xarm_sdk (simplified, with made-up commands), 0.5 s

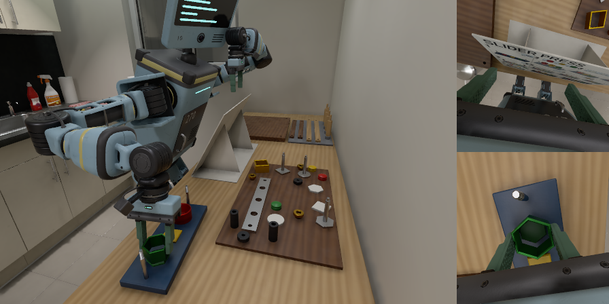R 283 -647 56, 1 -20 -98, -100 -9 0, 55. L 289 76 312, 0 0 -100, 0 -100 0, 110. Base. Camera 583 -1018 478, -28 88 -39, 96 29 -3
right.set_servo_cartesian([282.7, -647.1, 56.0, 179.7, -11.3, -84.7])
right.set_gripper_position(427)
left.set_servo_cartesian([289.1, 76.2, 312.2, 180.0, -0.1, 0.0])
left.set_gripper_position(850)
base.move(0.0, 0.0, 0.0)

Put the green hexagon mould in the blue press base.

right.set_servo_cartesian([285.1, -651.4, 55.9, 179.7, -12.4, -85.2])
right.set_gripper_position(393)
left.set_servo_cartesian([289.0, 76.2, 312.3, 180.0, -0.1, 0.0])
